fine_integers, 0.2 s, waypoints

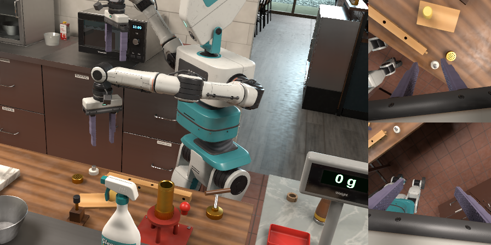R 365 -246 404, 0 0 -100, 0 -100 0, 128. L 544 40 173, 0 1 -100, 100 -8 -1, 56. Camera 1078 1268 885, -53 -73 -42, -83 55 9
36540,-24613,40437,31399,-23,21,12800,54439,4043,17344,-23008,-21270,-18,5566

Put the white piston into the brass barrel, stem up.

36539,-24631,40427,31418,-44,14,12800,55032,-829,14244,-21214,-23152,-91,5566
